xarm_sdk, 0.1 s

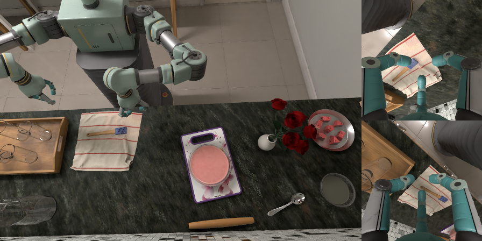R 369 -227 1110, 0 0 -100, -17 99 0, 34, tips 0 -25 147, 21 12 146, -22 13 147. L 424 153 1074, 1 -1 -100, 19 98 -1, 43, tips 0 29 133, 26 -15 133, -26 -15 132. Base. Camera 806 382 1899, -36 -3 -93, 3 100 -4
right.set_servo_cartesian([369.1, -227.4, 1109.6, -180.0, 0.2, -170.1])
right.set_gripper_position(200)
right.move_thumb(0.0, -24.5, 146.6)
right.move_index(21.4, 12.3, 146.5)
right.move_middle(-21.6, 12.7, 146.8)
left.set_servo_cartesian([423.5, 153.0, 1073.6, -179.7, 0.4, 168.9])
left.set_gripper_position(258)
left.move_thumb(0.0, 29.4, 132.9)
left.move_index(25.7, -14.8, 132.5)
left.move_middle(-25.7, -14.6, 132.3)
base.move(0.0, 0.0, 0.0)

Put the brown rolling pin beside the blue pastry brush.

right.set_servo_cartesian([369.3, -227.5, 1109.4, -179.9, 0.2, -170.1])
right.set_gripper_position(199)
right.move_thumb(0.0, -25.0, 146.6)
right.move_index(21.4, 12.1, 146.5)
right.move_middle(-21.4, 12.2, 146.8)
left.set_servo_cartesian([420.2, 162.3, 1077.7, -179.6, -0.2, 170.0])
left.set_gripper_position(259)
left.move_index(25.4, -14.7, 133.0)
left.move_middle(-25.5, -14.5, 132.2)
base.move(0.0, 0.1, 0.0)
